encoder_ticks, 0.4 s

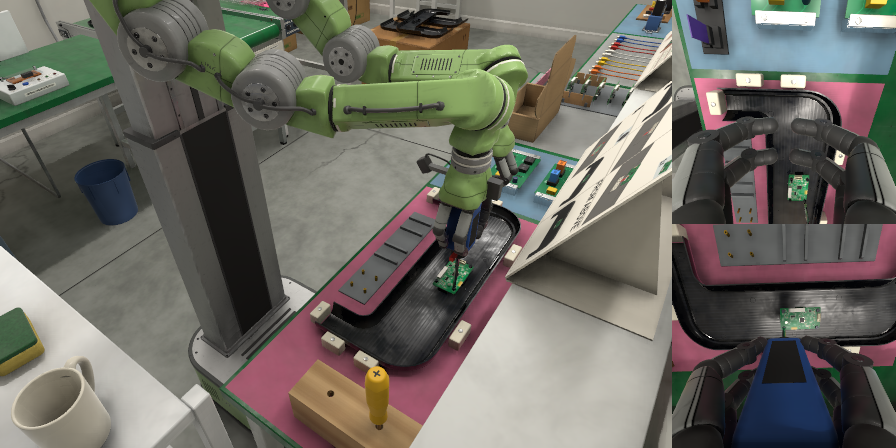R joints -25 26 26 44 141 117 76, 569 28 928, 0 0 -100, 0 100 0, 35, tips 19 -25 146, 18 26 146, -18 26 146, -18 -25 146. L joints 9 2 31 64 139 120 -49, 510 265 875, 0 0 -100, 100 1 0, 12, tips 18 14 131, 18 -14 131, -18 -14 130, -18 14 130. Torso joints 829. Base. Camera 798 -567 1477, -50 58 -64, 79 61 -7
1766,2346,2339,2543,3652,3374,2912,35,19,-25,146,18,26,146,-18,26,146,-18,-25,146,2149,2065,2405,2780,3632,3412,1487,12,18,14,131,18,-14,131,-18,-14,130,-18,14,130,829,0,0,2048

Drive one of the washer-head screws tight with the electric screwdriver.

1767,2352,2323,2537,3663,3355,2921,20,18,0,136,18,-11,130,-18,-10,130,-18,10,130,2149,2070,2403,2776,3632,3411,1488,12,18,14,131,18,-13,131,-18,-14,130,-18,14,130,828,0,0,2048
